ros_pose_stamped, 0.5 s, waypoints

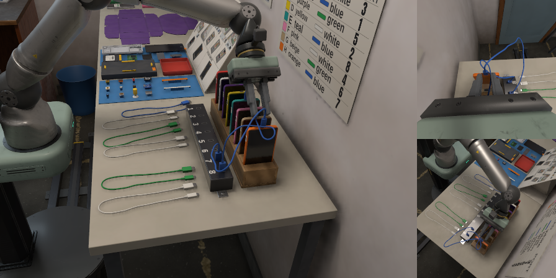R 626 -337 188, 1 -71 -70, -100 -3 2, 19. Base. Camera 338 -1004 621, 20 79 -59, 97 -22 4
pose: {position: {x: 0.6260, y: -0.3374, z: 0.1879}, orientation: {x: 0.664, y: -0.639, z: 0.273, w: 0.276}}
gripper: {position: 0.0190}
base: {forward: 0.0000, left: 0.0000, turn_left: 0.000}

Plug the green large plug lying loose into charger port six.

pose: {position: {x: 0.5787, y: -0.3057, z: 0.2625}, orientation: {x: 0.637, y: -0.687, z: 0.245, w: 0.249}}
gripper: {position: 0.0240}
base: {forward: 0.0000, left: 0.0002, turn_left: 0.000}
